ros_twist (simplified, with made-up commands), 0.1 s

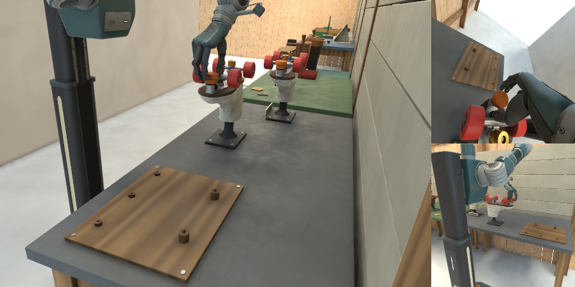R 480 -75 1019, 1 1 -100, -31 -95 -1, 52, tips 14 14 124, 23 80 126, 7 81 125, -10 41 62, -22 40 56. Base. Camera 814 -921 1199, -32 86 -40, 93 36 5

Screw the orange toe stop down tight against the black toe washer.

twist: {linear: {x: 0.000, y: 0.000, z: 0.000}, angular: {x: 0.00, y: 0.00, z: 0.00}}
gripper: {position: 0.051}
thumb: {thumb_x: 0.000, thumb_y: 0.000, thumb_z: 0.000}
index: {index_x: 0.000, index_y: 0.000, index_z: 0.000}
middle: {middle_x: 0.000, middle_y: 0.000, middle_z: 0.000}
ring: {ring_x: 0.000, ring_y: -0.001, ring_z: 0.009}
little: {little_x: 0.000, little_y: 0.000, little_z: 0.000}
cmd_vel: {linear: {x: 0.000, y: 0.000}, angular: {z: 0.00}}
